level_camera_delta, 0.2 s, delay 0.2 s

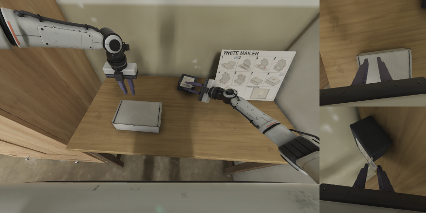R 178 477 536, -65 34 68, -27 74 -62, 30. L -160 403 402, 0 100 10, 100 1 -8, 30. Base. Head 0 53. Camera 561, 0 80 61, 100 0 0

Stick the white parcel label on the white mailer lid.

R500500500500500500472 L500500500 B500500500
